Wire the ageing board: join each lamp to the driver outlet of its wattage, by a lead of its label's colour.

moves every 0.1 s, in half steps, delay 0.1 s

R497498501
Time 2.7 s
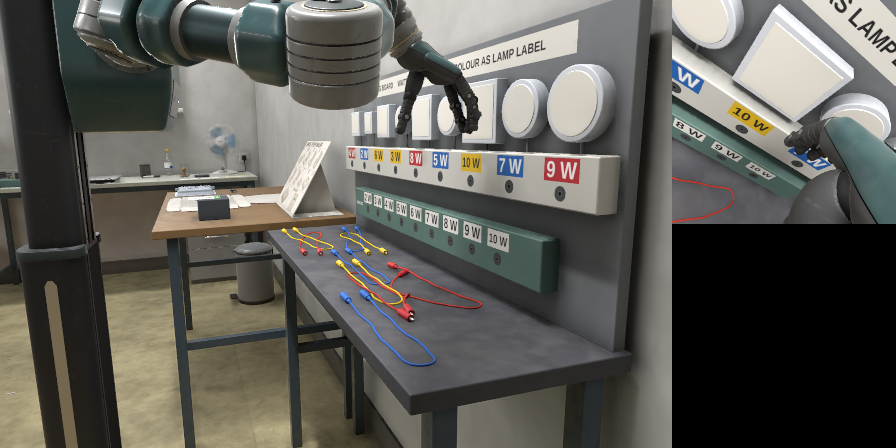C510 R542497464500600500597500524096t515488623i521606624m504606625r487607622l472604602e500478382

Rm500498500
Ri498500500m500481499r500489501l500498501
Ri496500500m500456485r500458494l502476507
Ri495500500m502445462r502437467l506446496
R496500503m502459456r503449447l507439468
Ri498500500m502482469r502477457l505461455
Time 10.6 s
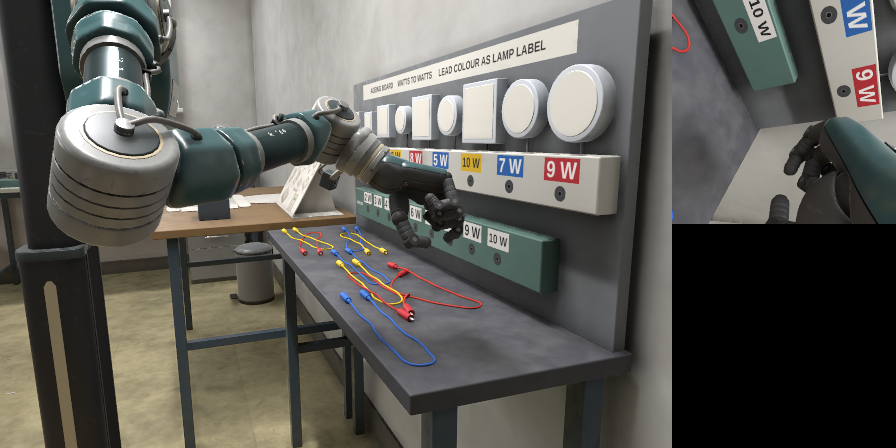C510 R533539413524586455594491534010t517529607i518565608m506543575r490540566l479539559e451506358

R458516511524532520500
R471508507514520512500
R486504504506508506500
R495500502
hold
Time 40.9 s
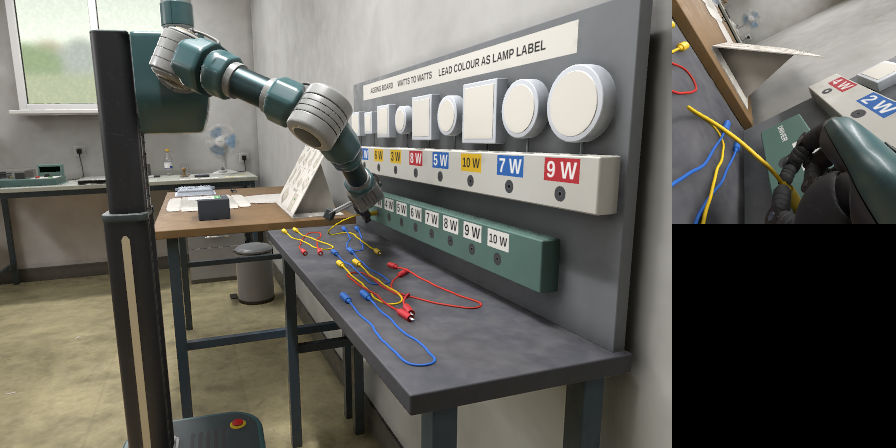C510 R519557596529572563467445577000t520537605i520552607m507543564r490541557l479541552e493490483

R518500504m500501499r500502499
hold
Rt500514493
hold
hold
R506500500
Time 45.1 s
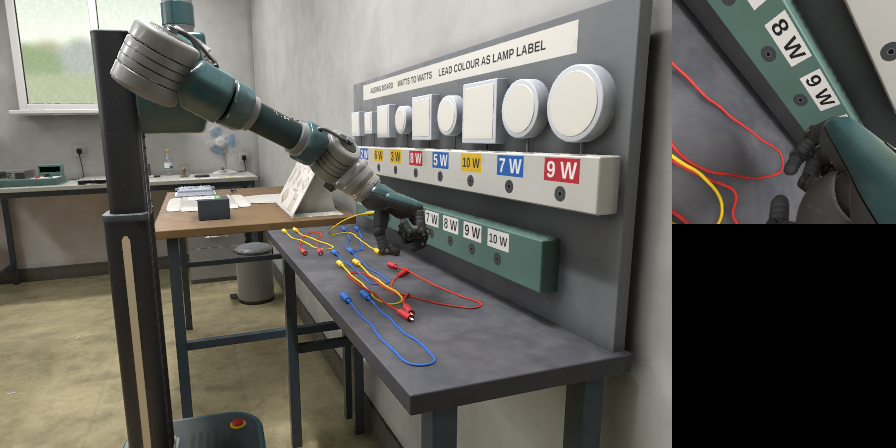C510 R531555463514595472596495529011t517529607i518565607m507544574r490540566l478539560e437472432

R503542464494518504500
R500532490496508502500
hold
hold
hold
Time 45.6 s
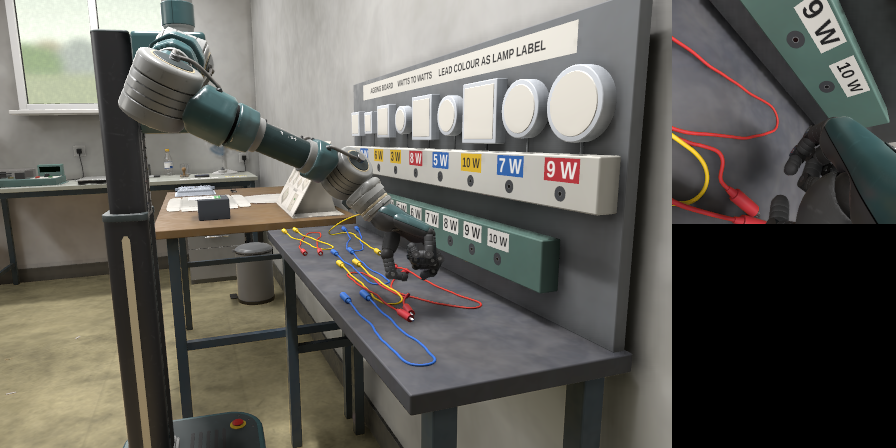C510 R532563453505594466599500514011t517529607i518565607m507544574r490540566l478539560e437481434

R492522502500502500500
R488544502
R486550502500502500500
R490540502
R494532500
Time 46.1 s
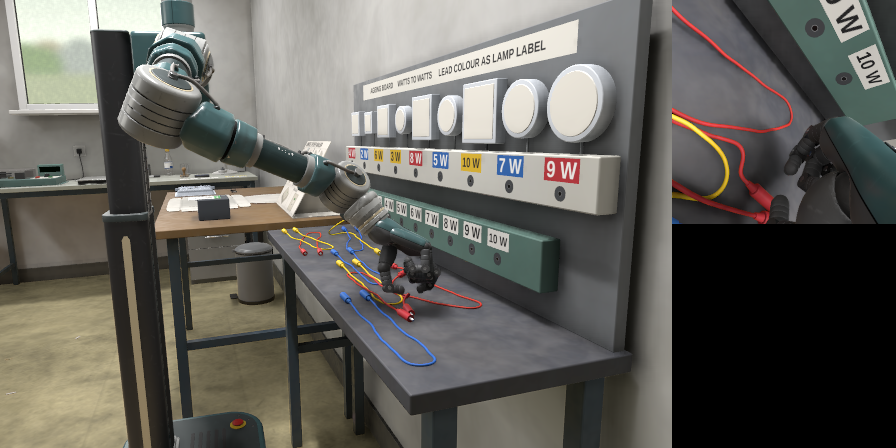C510 R530570453504594466599500513011t517529607i518565607m507544574r490540566l478539560e436487436

R500524498
R504516500
R510508502
R514504502
R514504502
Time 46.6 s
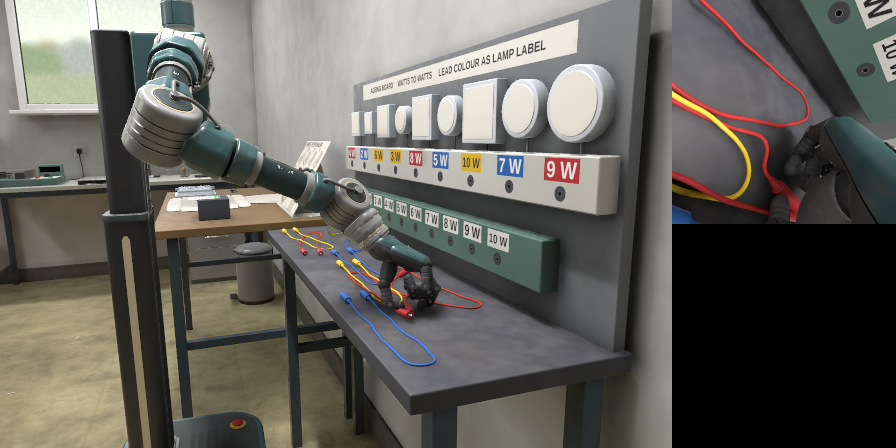C510 R530576453504594466599500513011t517529607i518565607m507544574r490540566l478539560e436494439

R512504504
R510506502t500503499i500498500
R504506502t501505500i501496501
R498506500500502500500i500496501
R494506500i501496501
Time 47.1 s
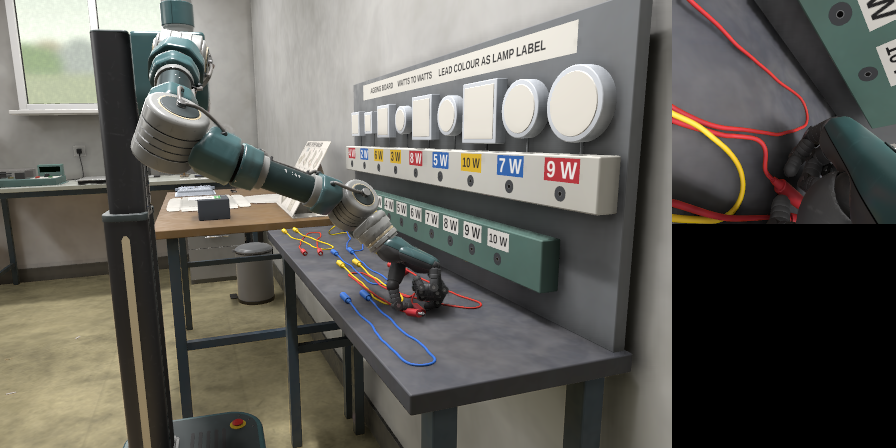C510 R534577453504594466599500513008t517530606i518563607m507544574r490540566l478539560e438496440

R490506500i500496501
Rt500502500i500496501
R492506500t500503500i500496501
Rt500500499i500499500
Rt501503498i501496498m500500498r500500498l500501498
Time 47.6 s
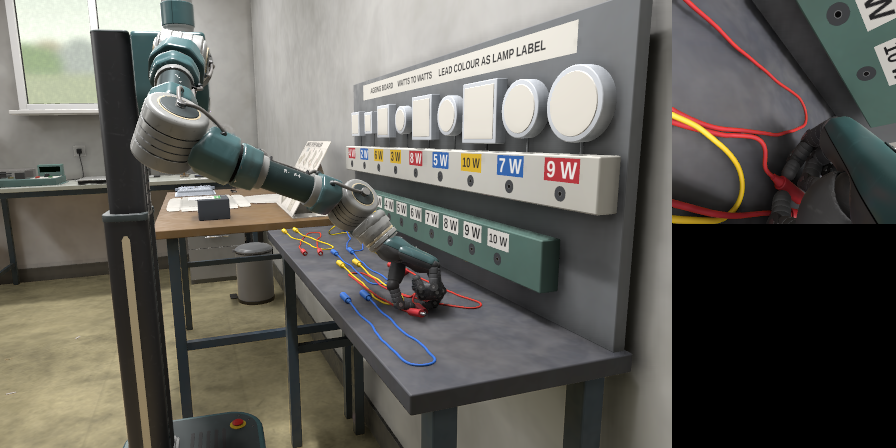C510 R534577453504594466599500512003t517534607i518559608m507544574r490540566l478539560e437496440

Rt501506497i501493497m500500497r500500497l501500497
Rt501508497i501492497m500500497r500500497l501501497
Rt501507497m500500497r500500497l501501497
Rm500500497r500500497
R492502500t501509496i502490495m500500497r500500497l500500498
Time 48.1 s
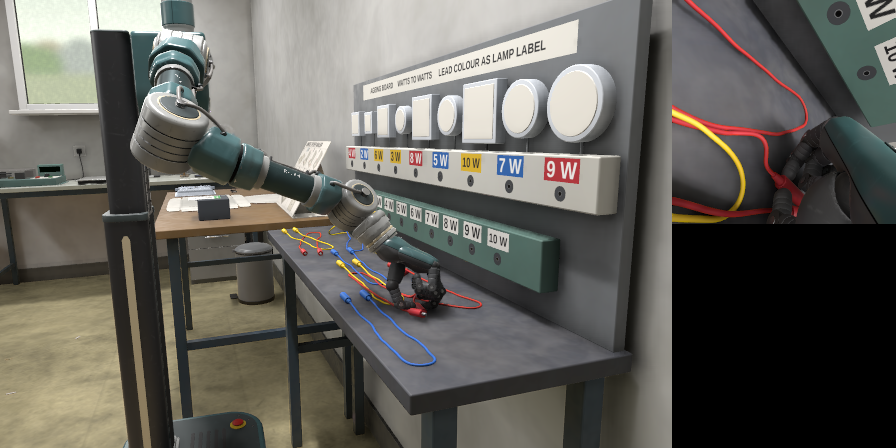C510 R534577453504594466599500512001t517535605i518558607m507544571r490540563l479540556e437496440

R492482502500498500500t502516491i503484490m500500497r500500497l500500498
R494460502498496500500t503522486i505478485m500500497l500500498
R500450508494488500500t503521487i504479486m500500497r500501498l500501498
R504458514490478502500t502517491i503483489m500500497r500501498l500501498
R506472518488470502500t502512494i502487492m500500497r500501497l500501498
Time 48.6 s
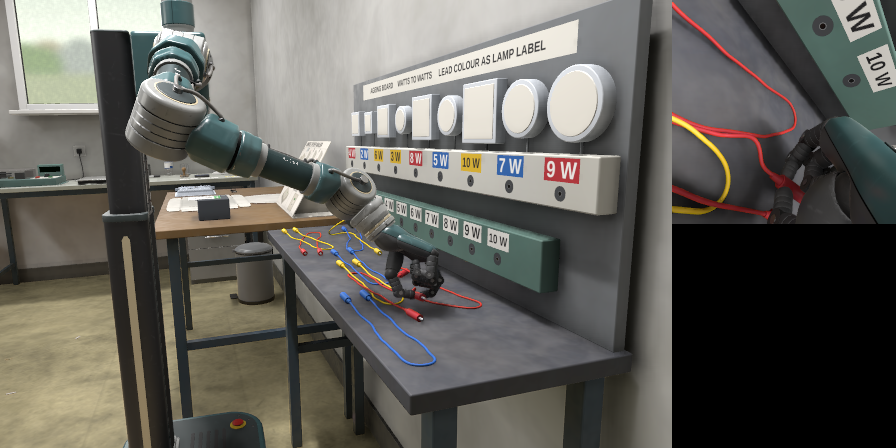C510 R534571453506593465599500516000t517536605i519557608m507544566r490540559l479540553e437490437

R508484516488466502500t502510496i502489494m500500497l500501498
R506492518488464502500t502510495m500501498r499501499
R506492518488464500500r499502499
R506490518486464500500
R506490518486464502500
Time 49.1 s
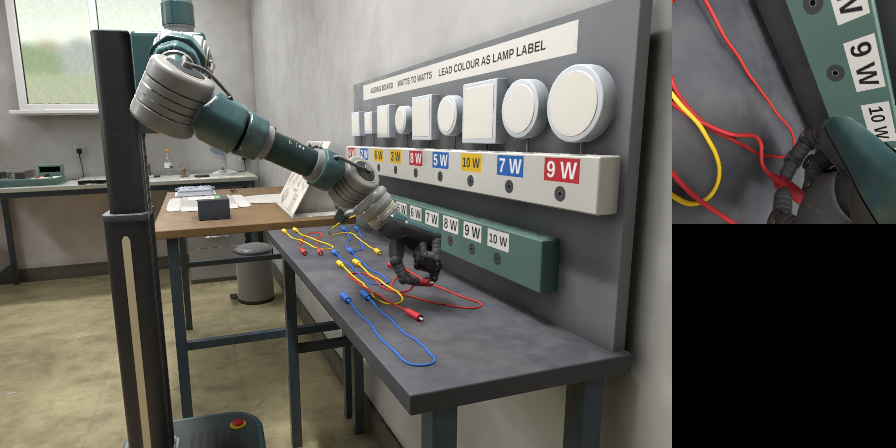C510 R536566457516589458589505545000t517536606i519557608m507545562r490542556l478542551e441482436

R506490518486464502500
R506492516488464502500
R506492516488464502500
R506492516486466500500
R504492516486466500500
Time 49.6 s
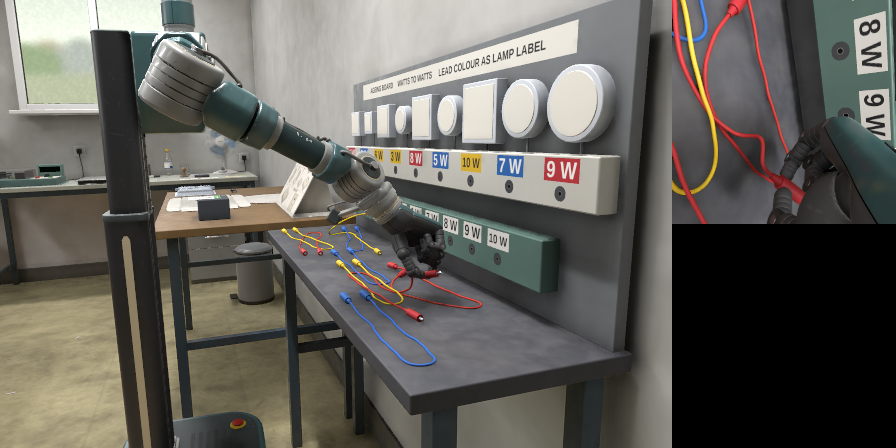C510 R539564461529584454569514571000t517536606i519557608m507545562r490543555l478542551e445478435

R504492516486464502500
R506490516488464502500
R506492516488464502500
R506492516486464502500
R504492516486464502500
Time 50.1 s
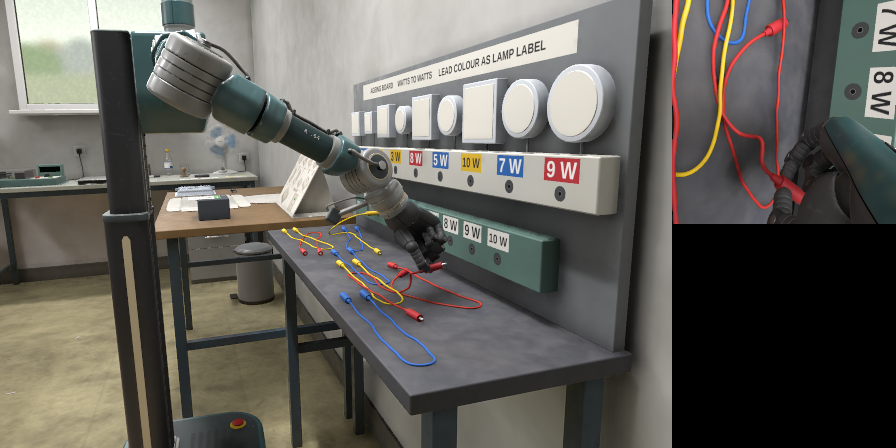C510 R542562465543579457543524587000t517536606i519557608m507545562r490543555l478542551e448476436

R504492516486464502500
R506492516486464500500
R506492516486464500500
R506490514486464502500
R506492514486464502500
